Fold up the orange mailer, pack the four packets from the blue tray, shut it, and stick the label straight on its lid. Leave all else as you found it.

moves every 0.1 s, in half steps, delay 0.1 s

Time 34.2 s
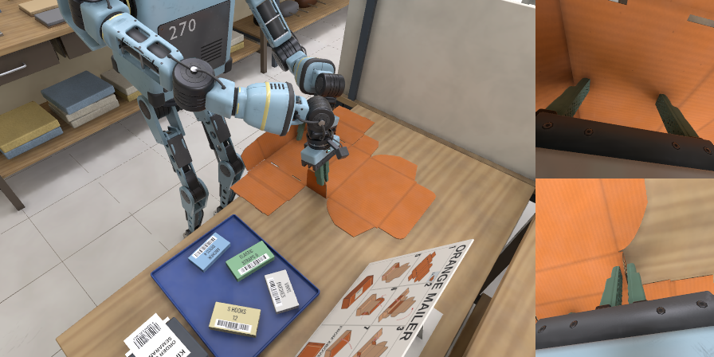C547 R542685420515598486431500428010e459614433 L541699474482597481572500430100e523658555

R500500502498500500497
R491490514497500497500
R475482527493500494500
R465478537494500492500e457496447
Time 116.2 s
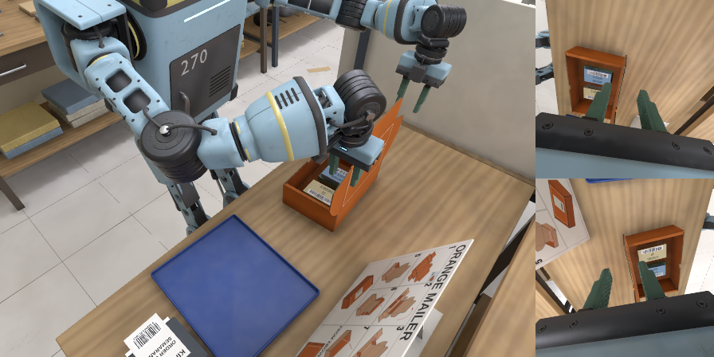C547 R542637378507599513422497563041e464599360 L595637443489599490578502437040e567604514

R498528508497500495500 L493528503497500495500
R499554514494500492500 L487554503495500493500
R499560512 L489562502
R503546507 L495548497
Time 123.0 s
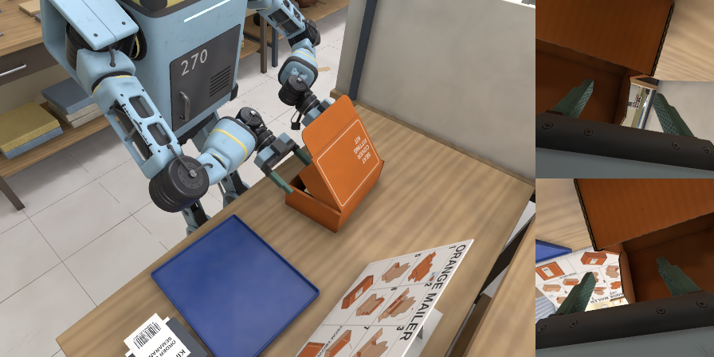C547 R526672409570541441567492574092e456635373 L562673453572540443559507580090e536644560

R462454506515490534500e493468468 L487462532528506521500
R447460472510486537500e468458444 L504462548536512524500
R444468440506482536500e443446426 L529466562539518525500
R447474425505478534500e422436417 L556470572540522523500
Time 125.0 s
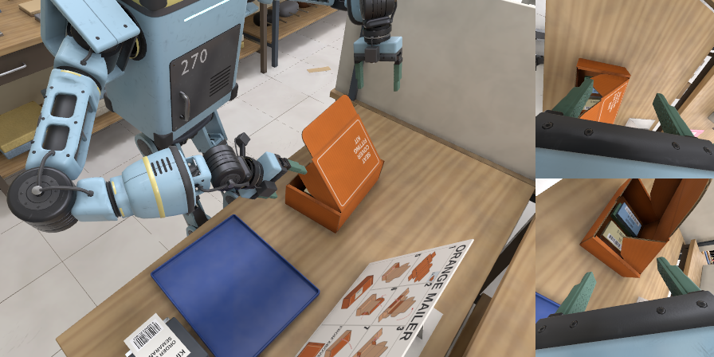C547 R516659396565562543567426505092e407617347 L579632459520596482578473443090e567602542

R510500500552514495500 L457484400510502510500e510468383
R509502504552514495500 L447490400508500508500e500470389
R519504515548514496500 L439498406505498507500e492470398
R541508528536510496500 L430502409503498505500e485474404
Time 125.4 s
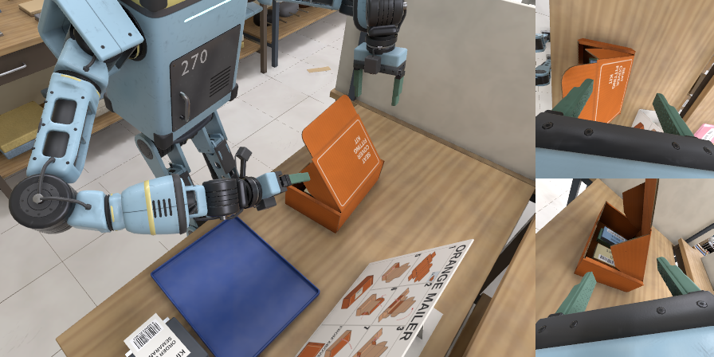C547 R518659396573539557563429468092e403625351 L571629438512599490576485437090e569597517

R543508528521506497500 L428504412503500503500e476484406
R521506515 L427506414503500505500
L443504434
L472502469
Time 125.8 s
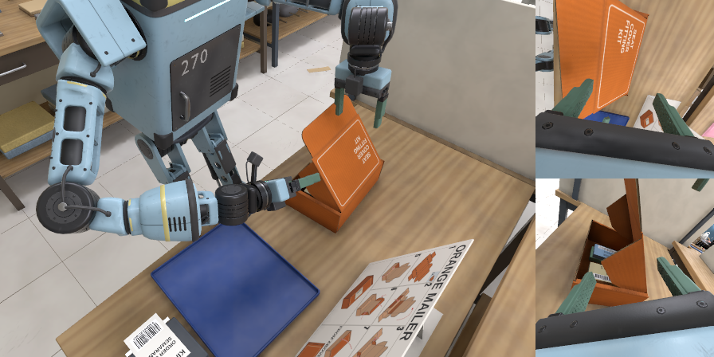C547 R525661401576527559559435452092e408634356 L555630418508599493577489437090e564593495

hold
hold
L502500502
R510504508 L489506495
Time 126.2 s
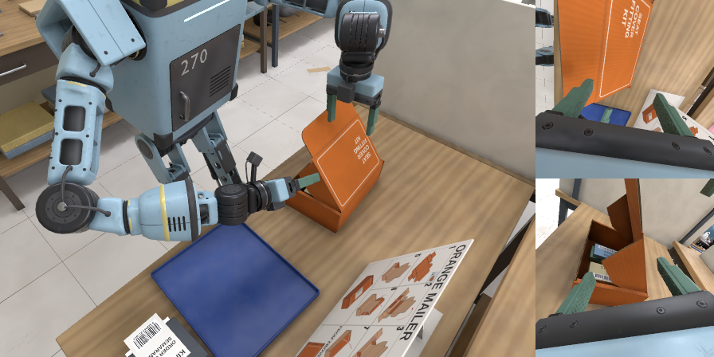C547 R525661401576527559559435452092e408634356 L552630414508599493577490438090e562593491

R532510523 L474518490
R544514532 L464526488502500502500
R542512530 L462528487
R530510523 L469522491502500502500
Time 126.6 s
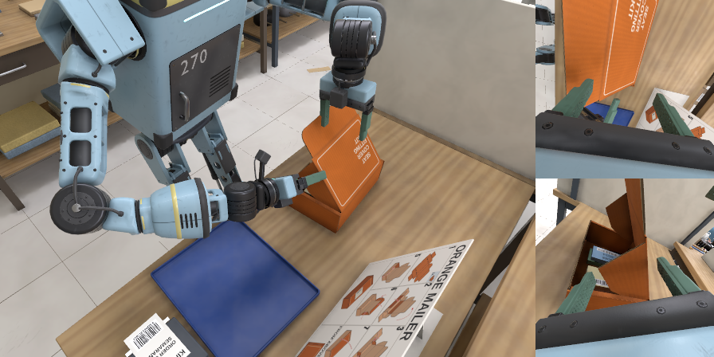C547 R531663405576527559559435452092e414636357 L547633412507600494577490437090e561595489

R512504511500500500500 L484510496
hold
hold
hold
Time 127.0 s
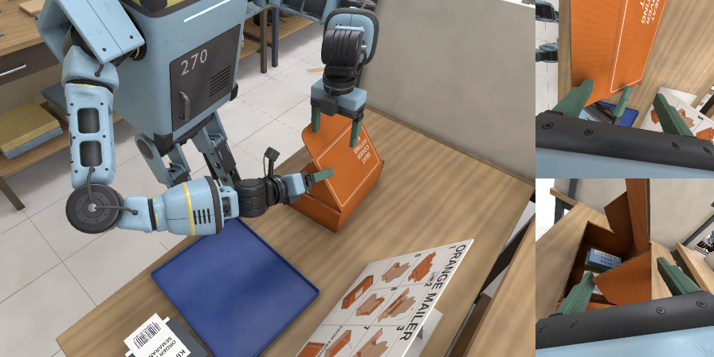C547 R534664408576527559559435453092e418637358 L543636411506600494578491437090e559597487

R500500500500500500494
hold
R500500500500500500494
R500500500500500500494
hold
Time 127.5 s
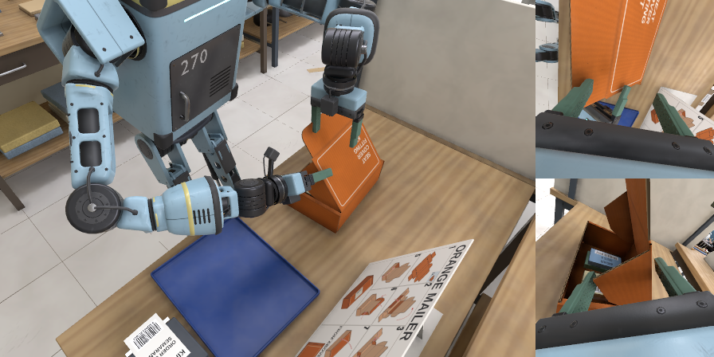C547 R534664408576527559559435453086e418637358 L543636411506600494578491437090e559597487

R500500500500500500494
hold
R500500500500500500494
hold
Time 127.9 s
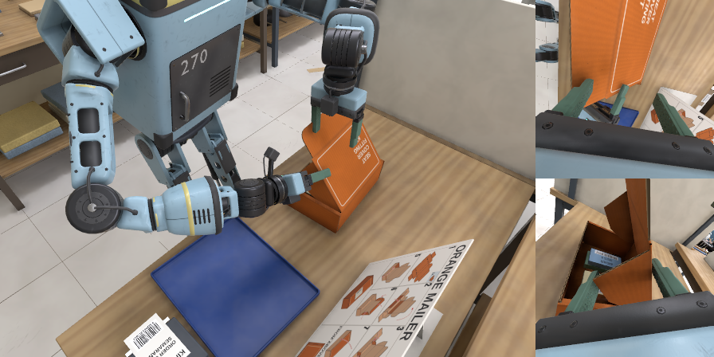C547 R534664408576527559559435453074e418637358 L543636411506600494578491437090e559597487

R500500500500500500494
hold
hold
L492510506
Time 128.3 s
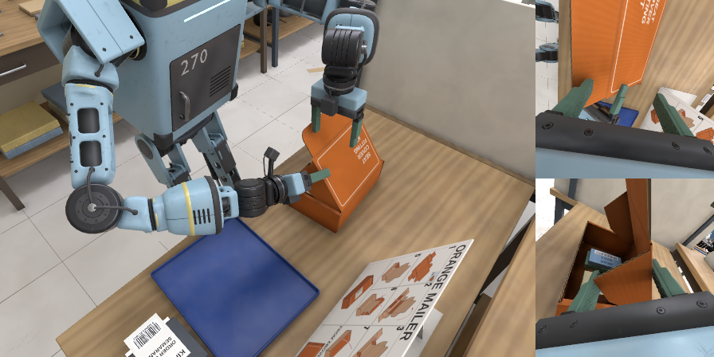C547 R534664408576527559559435453070e418637358 L543636411506600494578491437090e559597487

L478530518
L472548523
L475556521502500500500
L485562513500500498500
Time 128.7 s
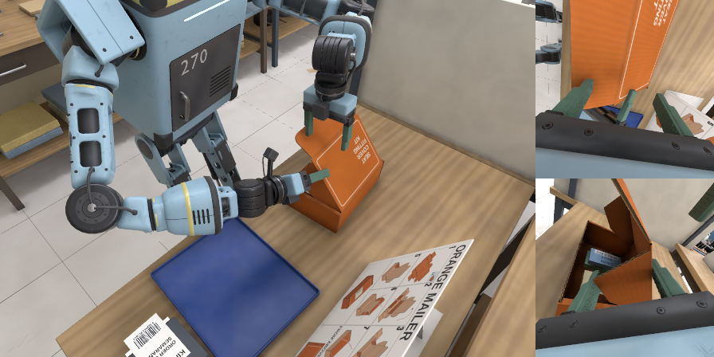C547 R534664408577526559559434453070e418637359 L539643414506600494578492438090e560600489

L498564502495502495500
L508554492489502487500
L518540486481500475500
L522526482474500470500e505504515
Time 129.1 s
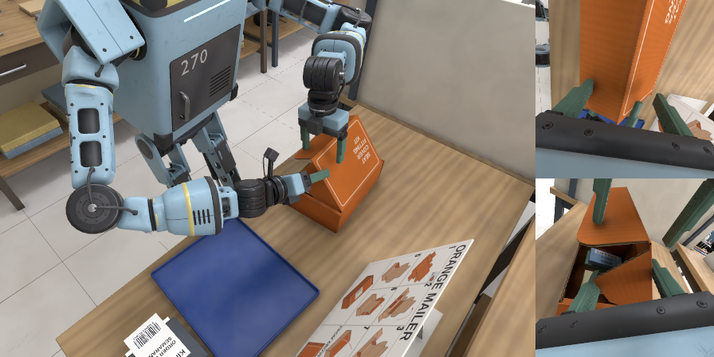C547 R534664408576527559559435453070e418637359 L539654414513599489576483438090e559607491

L522514482474500470500
L522504482474500468500
L522498482473500467500
L522490482473500467500
